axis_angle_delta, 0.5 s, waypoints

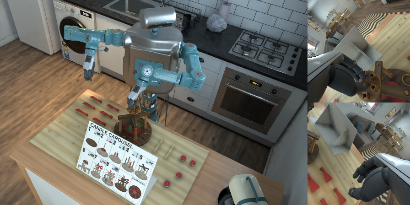R 385 -300 1202, 0 0 -100, 100 0 0, 23, tips 15 27 124, 24 66 125, 6 66 126. L 490 3 1150, 3 3 -100, -94 35 -2, 7, tips 16 -35 124, 24 -56 125, 6 -59 126. Base. Camera 1540 286 2264, -70 -11 -70, -23 97 8

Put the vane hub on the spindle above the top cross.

right position: 0.0 0.0 0.0; gripper: 2.4; thumb: 0.0 0.0 0.0; index: 0.0 0.0 0.0; middle: 0.0 0.0 0.0
left position: 0.0 0.0 -1.2; gripper: 0.0; thumb: 0.0 -0.8 -0.2; index: -0.1 0.3 -0.1; middle: 0.0 0.7 -0.3
base: 0.0 0.0 0.0
